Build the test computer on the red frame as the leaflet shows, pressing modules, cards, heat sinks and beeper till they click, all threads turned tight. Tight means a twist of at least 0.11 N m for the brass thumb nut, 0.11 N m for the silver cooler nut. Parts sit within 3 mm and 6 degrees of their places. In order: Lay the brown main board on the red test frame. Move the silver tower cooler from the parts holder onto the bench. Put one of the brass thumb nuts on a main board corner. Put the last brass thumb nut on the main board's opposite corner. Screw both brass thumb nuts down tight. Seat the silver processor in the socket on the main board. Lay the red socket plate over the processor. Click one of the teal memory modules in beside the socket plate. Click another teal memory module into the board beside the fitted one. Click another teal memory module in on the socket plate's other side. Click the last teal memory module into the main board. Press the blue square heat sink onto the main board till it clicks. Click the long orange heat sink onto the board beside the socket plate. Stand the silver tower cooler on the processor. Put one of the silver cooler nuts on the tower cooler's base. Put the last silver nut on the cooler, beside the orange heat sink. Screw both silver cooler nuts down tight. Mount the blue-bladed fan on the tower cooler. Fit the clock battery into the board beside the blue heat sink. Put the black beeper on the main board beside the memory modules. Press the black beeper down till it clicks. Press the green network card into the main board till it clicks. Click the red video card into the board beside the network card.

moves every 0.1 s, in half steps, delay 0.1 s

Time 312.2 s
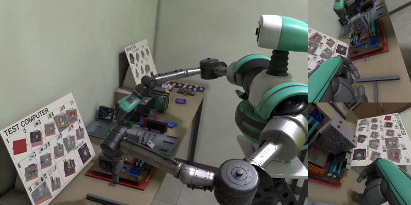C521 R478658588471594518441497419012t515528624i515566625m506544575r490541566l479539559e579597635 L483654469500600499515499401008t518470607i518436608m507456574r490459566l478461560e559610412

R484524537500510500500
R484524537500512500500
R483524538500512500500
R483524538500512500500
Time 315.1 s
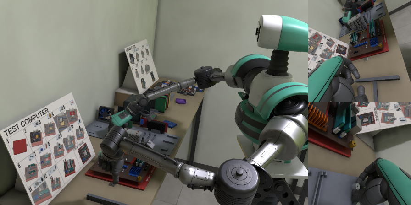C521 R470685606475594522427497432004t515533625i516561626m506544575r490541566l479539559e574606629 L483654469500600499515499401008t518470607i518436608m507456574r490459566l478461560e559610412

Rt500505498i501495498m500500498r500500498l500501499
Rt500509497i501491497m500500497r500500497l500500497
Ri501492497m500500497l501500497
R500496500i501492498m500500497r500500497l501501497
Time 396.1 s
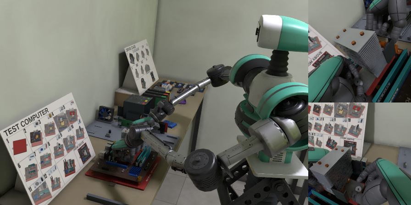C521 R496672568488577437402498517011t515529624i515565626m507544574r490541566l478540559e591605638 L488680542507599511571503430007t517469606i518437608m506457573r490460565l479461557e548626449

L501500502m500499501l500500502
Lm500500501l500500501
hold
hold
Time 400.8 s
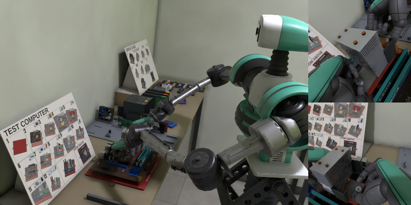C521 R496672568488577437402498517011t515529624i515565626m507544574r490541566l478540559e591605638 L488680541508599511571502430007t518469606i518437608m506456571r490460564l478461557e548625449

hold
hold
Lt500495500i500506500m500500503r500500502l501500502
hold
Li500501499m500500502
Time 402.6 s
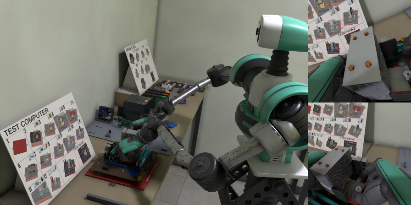C521 R496672567488577437401498517011t515529624i515565626m507544574r490541566l478540559e591605638 L488680541496599514600504505002t516465606i518440609m506456563r491459557l478459552e554634459

L500500500r499499499l500499499
L500500500498502501500t502488494i502513493r500499500
L500500500500506500500t499500500i500501500m500501501r500500501l500501501
L498500501500526500500t500501500i500499500r500501501e491490477
L498502501500560500500t500502500i500498500
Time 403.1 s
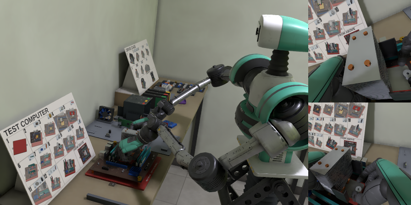C521 R496672568488577437402498517011t515529624i515565626m507544574r490541566l478540559e591605638 L488680541496599514600504501003t516466606i518440609m506456564r491459557l478459552e553633457

L499500498500582500500t501503501i500498500
L499500498499590498500
L497498499500578500500t500501500
L497496499503554501500t500499499i500500499e481472486
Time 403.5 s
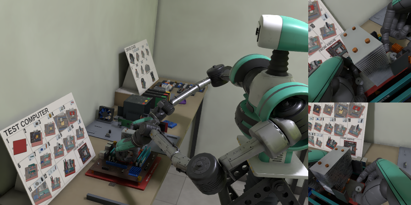C521 R496672567488577437402498517011t515529624i515565626m507544574r490541566l478540559e591605638 L488680541506599511580502440007t517469607i518437609m506457564r490459558l478459553e549627449

L498498501503532501500
hold
Lm500500502r500500501l501500501
L502498499m500500506r500501503l501501502
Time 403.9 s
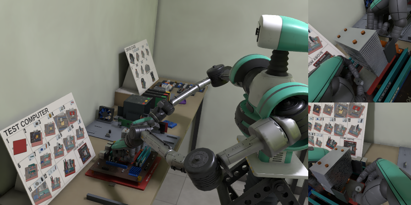C521 R496672568488577437402498517011t515529624i515565626m507544574r490541566l478540559e591605638 L488680541507599511571503430006t517468606i518437608m506457564r490459558l478459553e548625449

Lt501501500m500500506r500501506l501502503
Lm500500506l501502503
Lt501496500i501506499m500500505r500500505l500500505
hold
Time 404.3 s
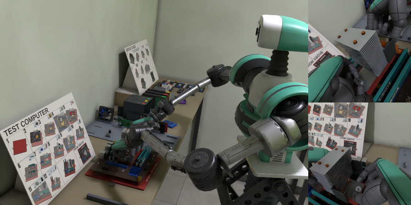C521 R496672568488577437402498517011t515529624i515565626m507544574r490541566l478540559e591605638 L488680541507599511571503430005t517468606i518438608m506457572r490460564l479461557e548625448

Li500500499
Lt500498498i500504497
Lt501489493i502513492m500500498r500499498l500500498
Lt503481488i505521487m500500497r500500497
L502500499499482498500t503479487i505522486m500500497l501500497
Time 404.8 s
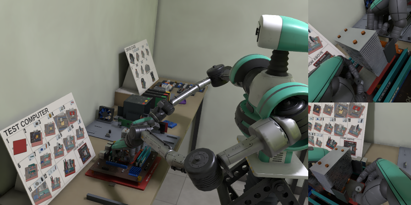C521 R496672568488577437402498517011t515529624i515565626m507544574r490541566l478540559e591605638 L488680541507599511571503430002t517465605i518439607m507457572r490460564l479461558e548625448

L502502499499448498500m500500497r500500497
L503502498500424500500i505523485m500500497r500500497l501499498
L503502498500416500500t503478486m500500497r500500497l500500498
L502502499500420500500m500500497r500500497l500500498
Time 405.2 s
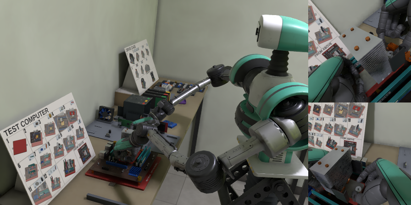C521 R496672568488577437402498517011t515529624i515565626m507544574r490541566l478540559e591605638 L488680541501599514596503471002t518465606i518439608m507457568r491460561l479460555e551630452

L502502499500432500500
L502502499498454501500t503478485m500500497r500499497l500499498
L502502499498478501500
hold
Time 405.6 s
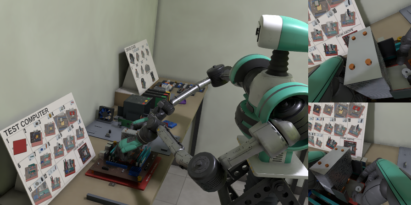C521 R496672568488577437401498517011t515529624i515565626m507544574r490541566l478540559e591605638 L488680541496599513600504505002t518465606i518440608m507457565r491460558l479460553e553633459

L499502498m500499498r499499499l500499498
hold
L499502498500502500500t501488493i502513493m500500499l500500499
L499502498500506500500t500499500i500501500m500501501r501501501l500501501
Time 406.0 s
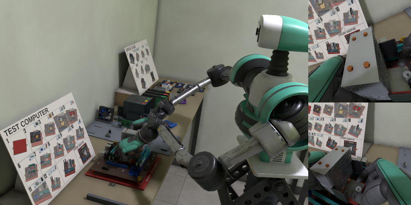C521 R496672568488577437402498517011t515529624i515565626m507544574r490541566l478540559e591605638 L488680541495599513600504505002t518465606i518440608m507456563r490459557l478459551e553633459

L499502498499528498500t500501500i500499500
L499502498499562498500t500502500i500498500e487480453
L497500499502584499500t500502500i500498500
L497500499502590499500
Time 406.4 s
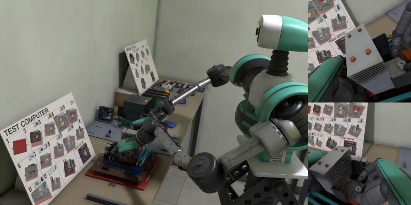C521 R496672567488577437402498517011t515529624i515565626m507544574r490541566l478540559e591604638 L488680541503599512591502459006t518468606i518437609m507457564r491460558l478460552e551629452

L498498501502578499500
L498496501503556501500
L498496501503532501500
L500496500
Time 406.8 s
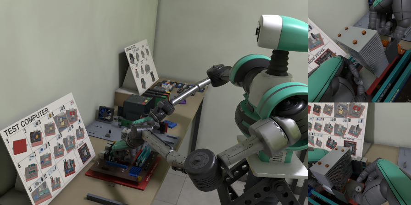C521 R496672568488577437402498517011t515529624i515565626m507544574r490541566l478540559e591605638 L488680541508599511572502430006t518468606i518437609m507457564r491460558l478460552e548625449

hold
L500498500501502502500
Le496494498
L500500500500500500500
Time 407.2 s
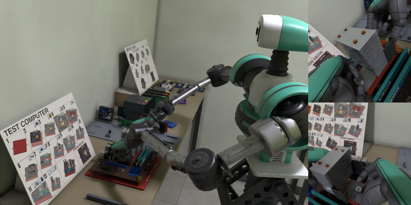C521 R496672568488577437402498517011t515529624i515565626m507544574r490541566l478540559e591605638 L488680541507599511571503429006t518468606i518437609m507457564r491460558l478460552e548624449

hold
Lm500500505r499501502l501501502
Lt500495500i501506499m500500510r499500508l501501507
Lr499500508
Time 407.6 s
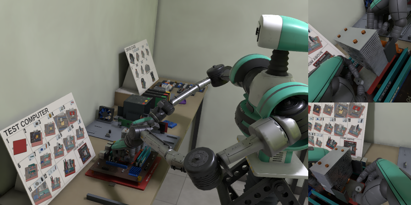C521 R496672568488577437402498517011t515529624i515565626m507544574r490541566l478540559e591605638 L488680541507599511571503430003t518466607i518439609m507457571r490460563l479461557e547624449

Lt500496500i500501499
Lt501493496i501509495m500499500r500499501
Lt502484490i503517489m500500497r500500497l500500498
Lt503478484i505523484
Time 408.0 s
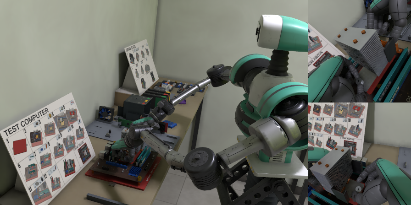C521 R496672568488577437401498517011t515529624i515565626m507544574r490541566l478540559e591605638 L488680541507599511571503430002t518465606i519439608m507457572r490460564l479461558e547624449

L503500501500482500500t503479485m500500497r500500497l501500497
L506500501499448498500t503478485i504523484m500500497r500500497l501499498
L504500499500424500500m500500497l501499498
L503500501500414500500m500500497r500500497l500500498
